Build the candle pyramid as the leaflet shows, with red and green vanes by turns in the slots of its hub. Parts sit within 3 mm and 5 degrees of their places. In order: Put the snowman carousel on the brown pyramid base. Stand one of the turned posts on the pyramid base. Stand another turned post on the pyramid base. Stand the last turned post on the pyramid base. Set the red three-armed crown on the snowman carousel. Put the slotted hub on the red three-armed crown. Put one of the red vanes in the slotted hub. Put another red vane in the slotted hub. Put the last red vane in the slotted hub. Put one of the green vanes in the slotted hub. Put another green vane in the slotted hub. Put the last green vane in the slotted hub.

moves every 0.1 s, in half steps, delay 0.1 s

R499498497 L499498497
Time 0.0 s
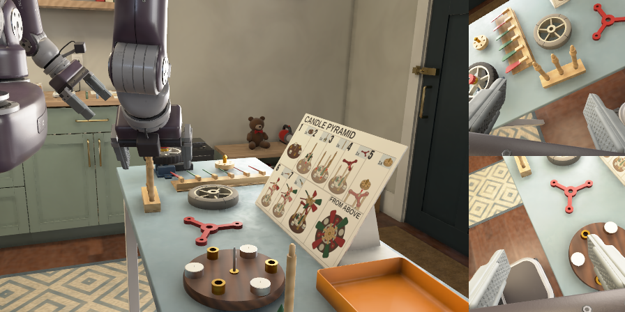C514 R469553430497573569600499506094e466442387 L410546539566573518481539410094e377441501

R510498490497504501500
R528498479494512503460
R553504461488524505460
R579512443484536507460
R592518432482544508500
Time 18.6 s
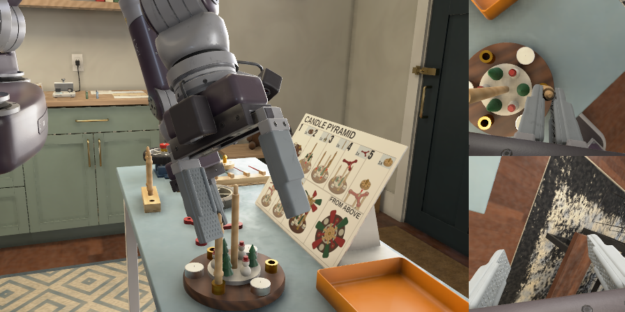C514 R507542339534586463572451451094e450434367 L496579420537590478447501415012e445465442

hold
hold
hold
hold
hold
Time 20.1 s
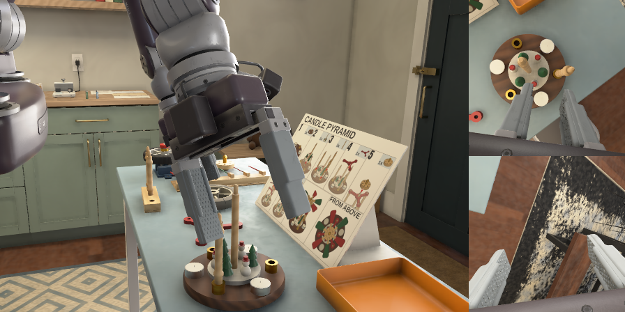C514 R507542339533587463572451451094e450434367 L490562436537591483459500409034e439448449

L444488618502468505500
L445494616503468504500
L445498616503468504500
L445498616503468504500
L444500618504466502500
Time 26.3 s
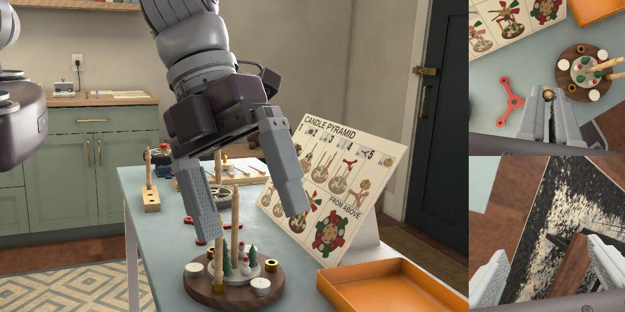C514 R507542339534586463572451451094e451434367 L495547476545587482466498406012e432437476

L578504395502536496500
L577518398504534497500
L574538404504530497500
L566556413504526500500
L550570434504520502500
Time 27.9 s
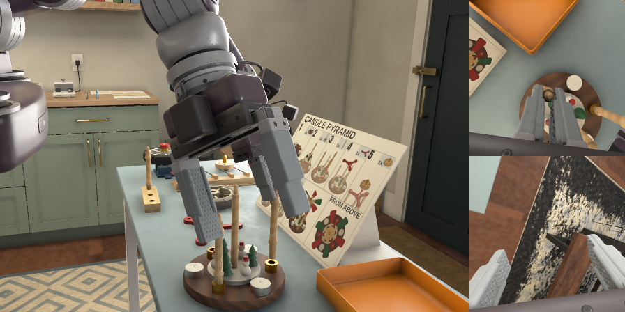C514 R507542339534586463572451451094e450434367 L522572440533590471433501426012e458467458

L496498503
hold
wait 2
L496502503
L496506503
L496506503
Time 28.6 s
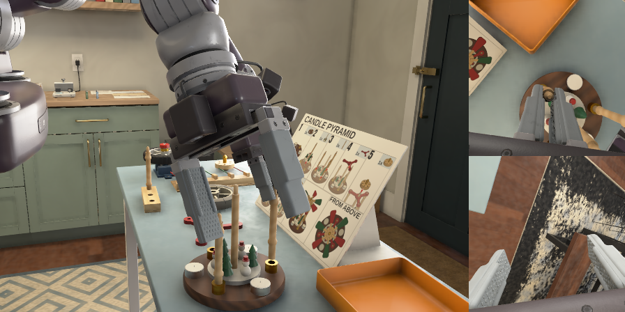C514 R507542339534586463572451451094e450434367 L522572440533590471433501426012e458467458

L497506501
L497506501
L497506501
L497512501
L496518503
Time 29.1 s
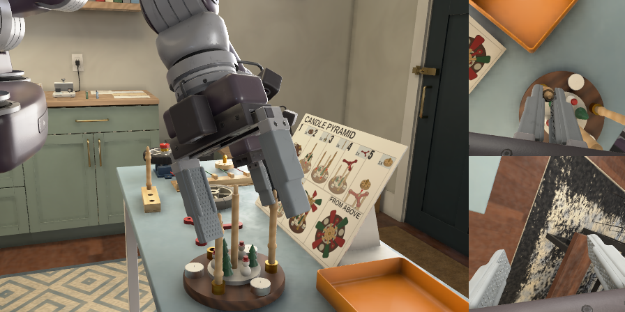C514 R507542339534586463572451451094e450434367 L522575440533590471433501426012e459469458

L496518503
L497512501
L497506501
hold
hold
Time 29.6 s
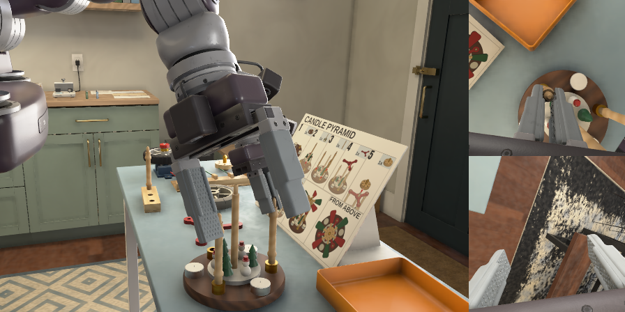C514 R507542339534586463572451451094e450434367 L522579440533590471433501426012e460472458

hold
L497498501500500500518
hold
hold
hold
hold
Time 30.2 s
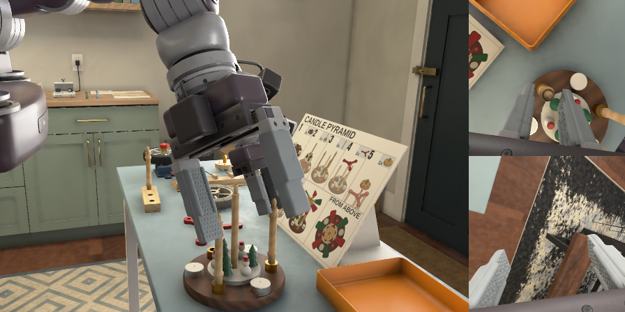C514 R507542339534586463572451451094e450434367 L522579440533590471433501426030e460472458

hold
hold
hold
hold
L497476501
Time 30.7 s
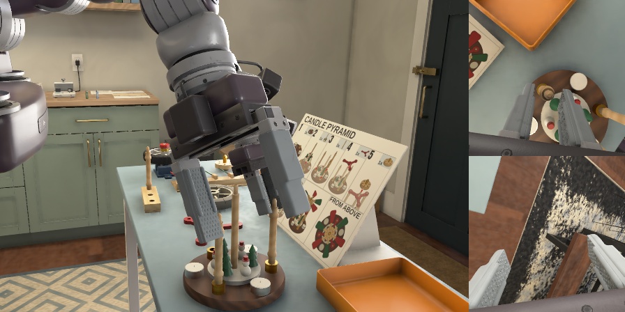C514 R507542339534586463572451451094e450434367 L522579440533590471433501426030e460472458

L495454504500498500500
L484448516502494501500
L471456536501488503504
L450470566502478505500
L431486592502470508500
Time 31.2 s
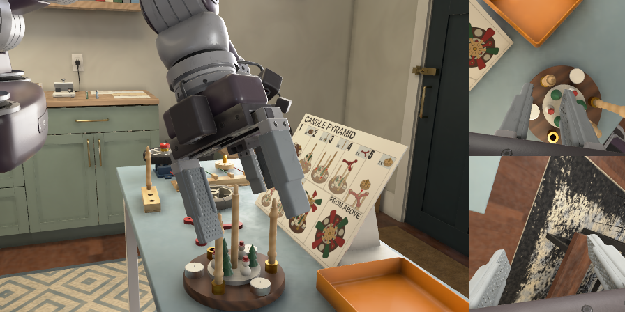C514 R507542339534587463572451451094e450434367 L518568446534590474438501422034e456463460

L422494603502466508500
L419498606502464508500
L417498605502462508500
L418500603503462506500
L418502603504462505500
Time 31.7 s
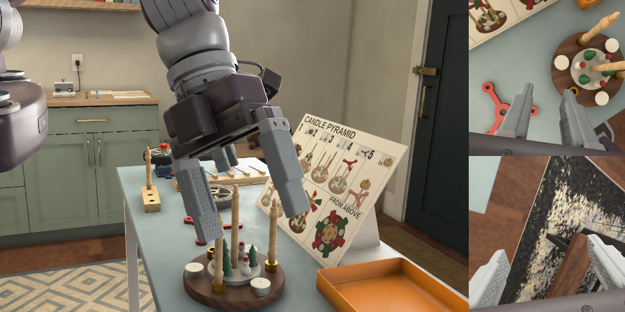C514 R507542339534587463572451451094e450434367 L498567474535593486467499406034e447453473

L418502603504462505500
L419500606504462505500
L419502606503462504500
L420502604504462502500
L420502604504462500500
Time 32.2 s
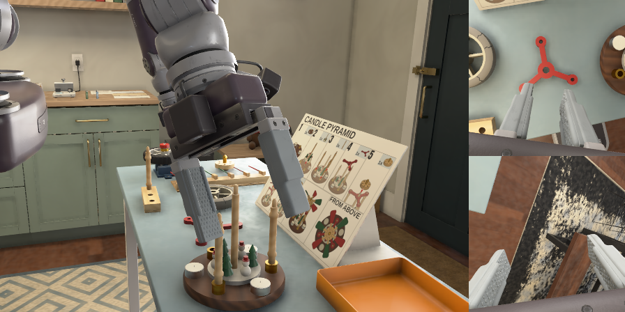C514 R507542339534587463572451451094e451434367 L477567502535594500501500400034e433450486

L422502605504462497500e448506544
L422504603504462497500
L422506603504462497500
L422504605504462497500
L422506605505464496500
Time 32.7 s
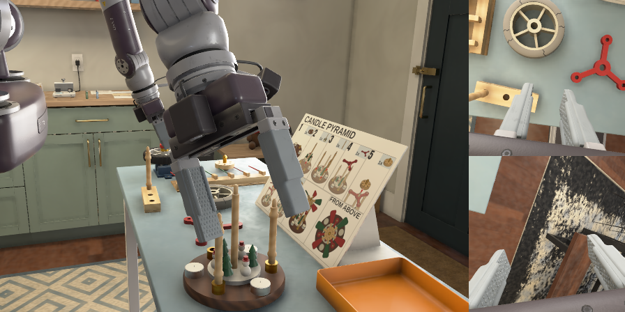C514 R507542339534586463572451451094e451434367 L457568530535593514535501406034e419452498

L424508600504466493500
R498498499 L435508585503470495500
L449510568504476497500
L467510548504482497500
L480510528504488497500
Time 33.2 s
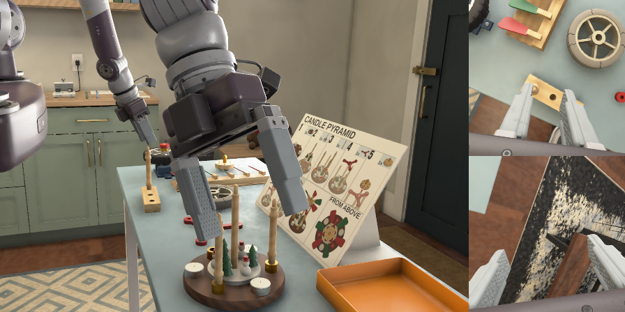C514 R507542339534586463572451451094e451434367 L440571553534591525558500419034e407457509

L491506513
hold
L498498499500500500500
L498498499
hold
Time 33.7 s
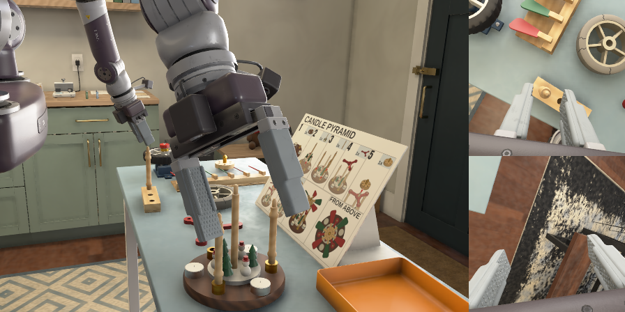C514 R507542339534586463572451451094e451434367 L438572555534590527561500421034e406459510

hold
hold
L499498497
L500498496
hold
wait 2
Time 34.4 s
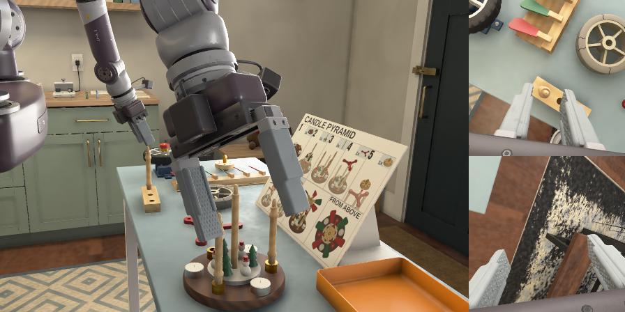C514 R507542339534586463572451451094e451434367 L439572555534590527561500421034e406459510

L498516499
L497534496
L499540497
L498534499
L498526499
L498516499
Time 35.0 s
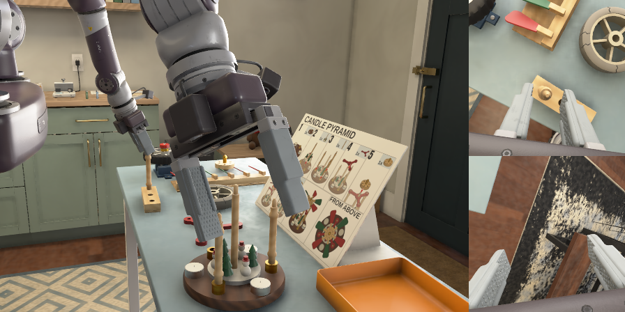C514 R507542339534586463572451451094e451434367 L439580555534590527561500421034e406467511

L498508499
L498500499
hold
L499498497500500500466
hold
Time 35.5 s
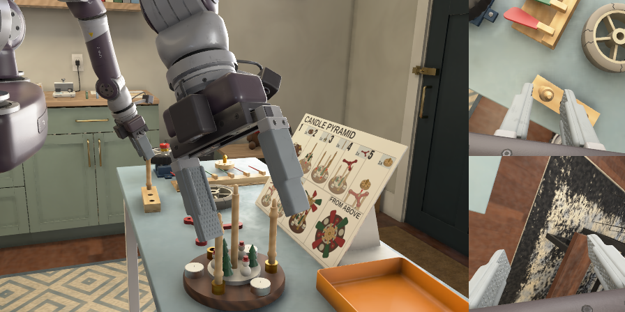C514 R507542339534586463572451451094e451434367 L439583555534590527561500421034e406469511

L498498499
hold
hold
hold
L498478499
L499458497
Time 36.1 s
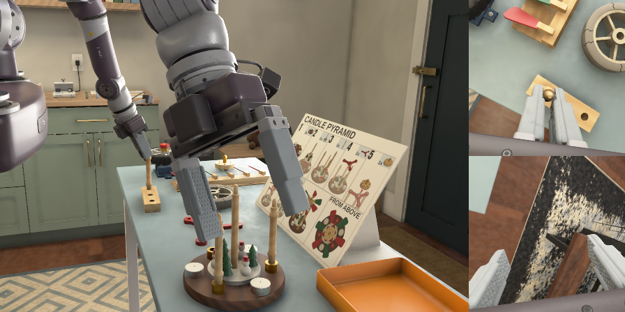C514 R507542339534586463572451451094e451434367 L438583555534590527561500421012e406469511

L503446490500502500500
L511446476499506502500
L530454441498516504500
L548464405497528505500
L558474386497534505500
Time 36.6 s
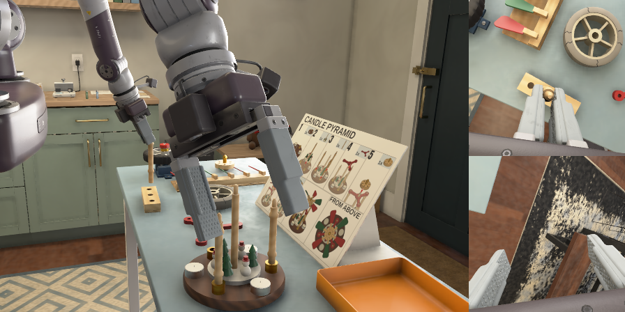C514 R507542339534586462572451451094e451434367 L443570546535591524555501416012e408457506

L559484380498536504500
L560490378496536503500
L560492378496536503500
L560494378496536500500
L560496378496538500500
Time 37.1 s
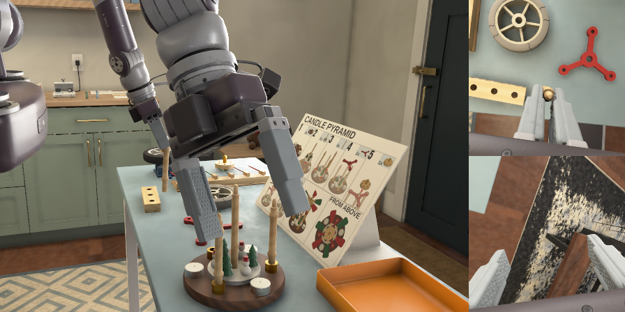C514 R507542339534586462572451451094e451434367 L460566514536592512525502403012e416451489

L560498378496538500500
L559500380496538498500
L559502380497538496500
L560504378496536495500
L562506379497536494500
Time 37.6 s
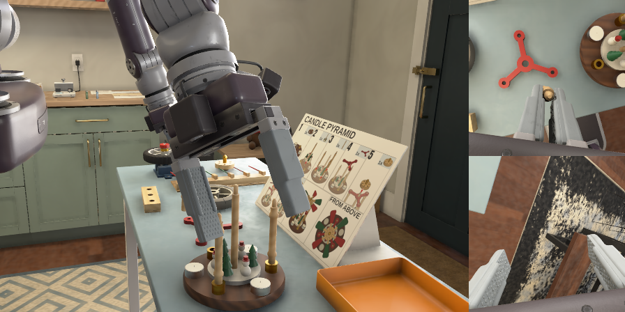C514 R507542339534586463572451451094e451434367 L477567482538592497491501400012e425451475

L559510384497536494500
L549512399497530494500
L540514419497524494500
L527516446498516495500
L515514469499510497500
